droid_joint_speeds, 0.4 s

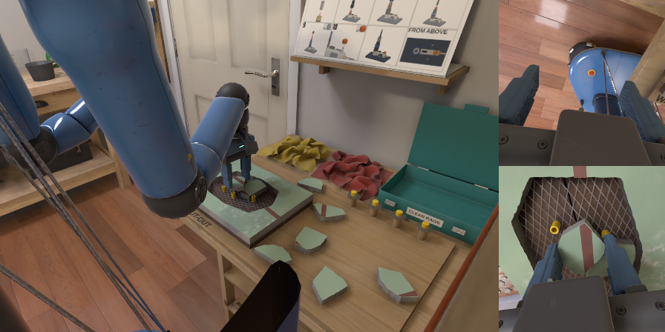R joints -24 10 94 1 -104 -54, 455 -42 869, -1 1 -100, 98 -19 -1, 50. L joints 8 -3 117 0 -114 -8, 400 260 911, 0 0 -100, 0 -100 0, 94. Torso joints 741. Base. Camera -60 -523 1318, 66 56 -50, 63 -78 -4

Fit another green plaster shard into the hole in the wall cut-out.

[-0.04, -0.01, 0.02, 0.00, 0.01, 0.03, 0.56, 0.00, 0.00, 0.00, 0.00, 0.00, 0.00, 0.00, 0.000, 0.000, 0.000, 0.000]
